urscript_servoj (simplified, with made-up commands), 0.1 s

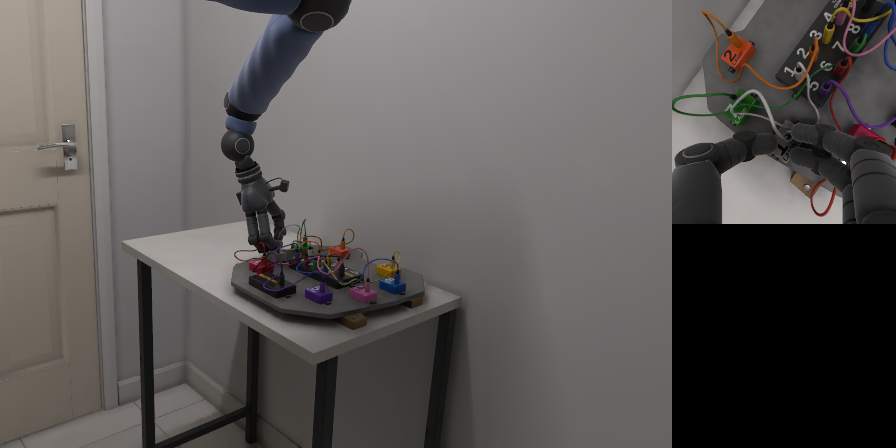R joints 82 45 -115 98 -66 -32 -46, 762 -402 887, 24 -29 -93, -96 -19 -19, 14, tips 0 -19 159, 15 17 160, -15 17 160. Torso joints 914. Base. Camera -452 -1096 1335, 88 39 -27, 42 -91 6
servoj([1.4267, 0.7915, -2.0065, 1.7112, -1.1461, -0.5556, -0.8036])
rq_move(232)
set_thumb([0.000, -0.019, 0.159])
set_index([0.015, 0.017, 0.160])
set_middle([-0.015, 0.017, 0.160])
set_torso([0.914])
set_base([0.000, 0.000, 0.0000])

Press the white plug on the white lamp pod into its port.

servoj([1.4222, 0.7894, -2.0159, 1.7054, -1.1274, -0.5592, -0.8107])
set_torso([0.913])
set_base([0.000, 0.000, -0.0003])
